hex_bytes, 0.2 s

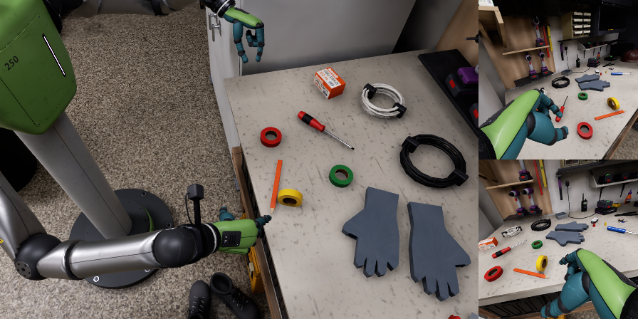R 23 739 338, 14 72 68, 98 -1 -20, 62, tips 15 -5 124, 15 99 126, 6 44 74, -10 40 66, -22 39 60. L 42 644 770, 14 83 -54, -97 24 10, 10, tips 16 -28 125, 17 -63 127, 6 -44 69, -10 -40 61, -21 -40 55. Camera 864, 1 83 55, 100 -1 0

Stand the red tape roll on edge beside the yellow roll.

78C6976B480480D7F75A28008008008008008008008008008008008008008008008397DC9357926638D499C7EF90A7FE7E16EF7FB8017FF8298018008387F880982D
